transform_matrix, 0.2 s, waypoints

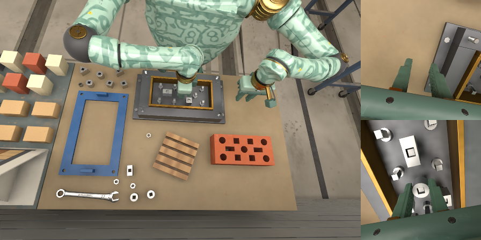R 360 -3 67, 0 0 -100, -99 -13 0, 27. L 357 242 109, 1 0 -100, 12 -99 0, 31. Base. Camera 697 -24 691, -33 5 -94, -15 98 10
right matrix: 0.129 -0.992 0.001 0.360 -0.992 -0.129 0.000 -0.003 0.000 -0.001 -1.000 0.067; gripper: 0.027
left matrix: 0.992 0.125 0.007 0.357 0.125 -0.992 0.000 0.242 0.007 0.001 -1.000 0.109; gripper: 0.031
base: 0.000 0.000 0.000

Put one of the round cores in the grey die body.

right matrix: 0.129 -0.992 0.001 0.360 -0.992 -0.129 0.000 -0.004 0.000 -0.001 -1.000 0.067; gripper: 0.042
left matrix: 0.992 0.125 0.007 0.357 0.125 -0.992 -0.002 0.242 0.006 0.002 -1.000 0.109
